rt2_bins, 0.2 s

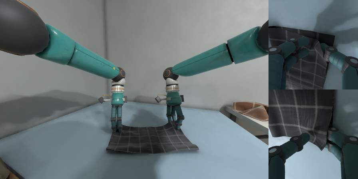R 547 -224 -14, -31 0 -95, 95 -6 -31, 13, tips 0 -15 144, 12 14 146, -12 16 146. L 558 31 -15, -30 -1 -95, 95 -4 -30, 15, tips 0 17 145, 12 -15 146, -12 -15 147. Base. Head -5 8. Camera 194 -8 199, 99 -9 -14, -9 -100 0

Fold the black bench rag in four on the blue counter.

0 129 128 128 126 126 128 195 128 129 128 128 128 128 128 127 128 129 128 128 128 128 128 206 128 127 128 128 130 128 128 130 128 128 128 128 128 128
